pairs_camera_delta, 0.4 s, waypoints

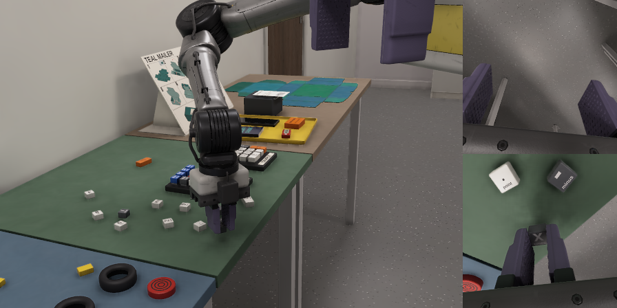R -19 124 879, 3 94 33, 91 -16 38, 17. L 118 -101 431, 3 94 33, -38 -29 88, 94. Camera 1207, -4 -94 -33

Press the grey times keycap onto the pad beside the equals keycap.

R: position x=-17 y=-53 z=+51 rotation rx=-0.1 ry=-9.3 rz=-3.3 grip=-7 | L: position x=+0 y=+0 z=+1 rotation rx=+0.0 ry=+0.1 rz=+0.0
